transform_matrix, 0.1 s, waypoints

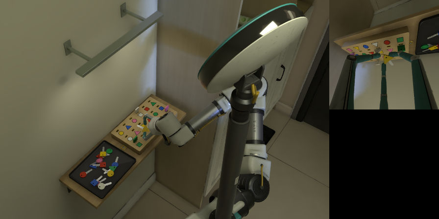R 601 -144 110, 62 -10 -78, 46 85 25, 31, tips 0 -19 198, 21 11 199, -21 10 200. Base. Camera -318 538 1514, 51 -43 -74, -62 -78 3
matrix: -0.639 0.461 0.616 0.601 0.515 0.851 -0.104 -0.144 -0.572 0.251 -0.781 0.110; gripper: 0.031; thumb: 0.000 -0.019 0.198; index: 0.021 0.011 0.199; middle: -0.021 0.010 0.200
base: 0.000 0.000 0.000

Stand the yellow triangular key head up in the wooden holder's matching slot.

matrix: -0.604 -0.243 0.759 0.634 -0.414 0.910 -0.038 -0.205 -0.681 -0.338 -0.649 0.119; gripper: 0.016; index: 0.017 0.010 0.199; middle: -0.016 0.010 0.199
